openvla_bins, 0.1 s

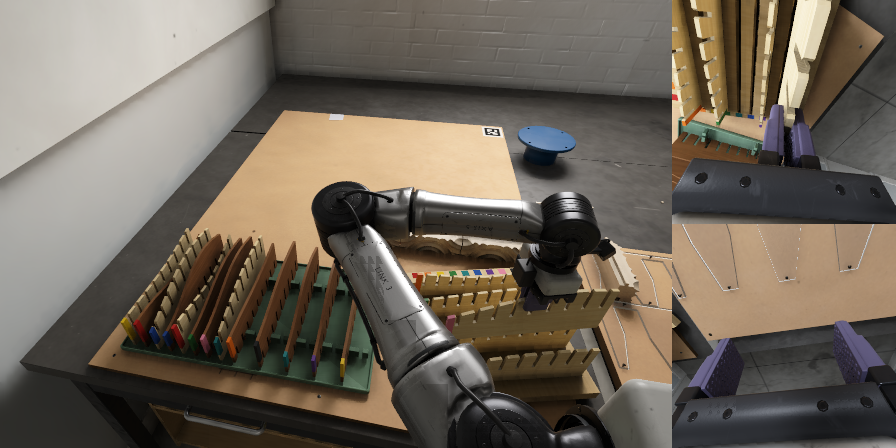R 807 178 615, 1 77 64, 98 12 -16, 94. L 344 133 670, 5 76 64, 6 64 -77, 6. Camera 756, -1 -77 -64

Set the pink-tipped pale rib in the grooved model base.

128 128 128 128 128 128 255 128 142 139 128 128 128 0
